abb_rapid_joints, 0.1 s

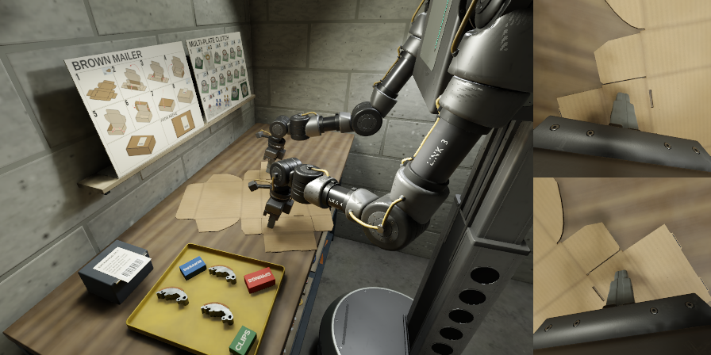R joints 21 -2 -4 64 6 -71 0, 591 -225 17, 25 0 -97, -3 -100 0, 0. L joints 9 3 -31 85 -2 -79 32, 470 103 17, 24 -1 -97, -2 -100 0, 0. Torso joints 928. Base. Camera 245 743 604, 30 -80 -52, -94 -33 -3
T_ROB_R: MoveAbsJ [21.1,-2.4,-4.2,64.4,6.3,-71.1,-0.1], vmax, fine, tool0;
T_ROB_R: g_MoveTo 0.0;
T_ROB_L: MoveAbsJ [9.1,2.9,-31.5,84.8,-2.0,-79.2,32.2], vmax, fine, tool0;
T_ROB_L: g_MoveTo 0.0;
Set_torso [928.4];
Set_base [0.0,0.0,0.0];

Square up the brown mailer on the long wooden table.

T_ROB_R: MoveAbsJ [16.3,-1.5,-3.4,71.2,5.9,-73.4,-0.8], vmax, fine, tool0;
T_ROB_R: g_MoveTo 0.4;
T_ROB_L: MoveAbsJ [11.4,1.8,-29.7,80.7,-2.8,-77.5,31.3], vmax, fine, tool0;
Set_base [0.1,0.0,0.0];
